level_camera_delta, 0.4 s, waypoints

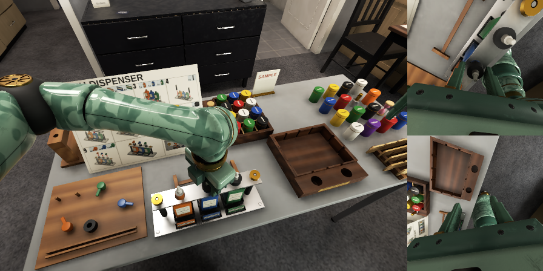R 423 282 264, 0 100 1, 71 1 -71, 59. L 11 449 206, 0 100 0, 64 0 -77, 40. Base. Head 0 51. Camera 592, 0 78 63, 100 0 0

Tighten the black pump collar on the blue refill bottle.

R500500500 L499500500499398500500 B500500500
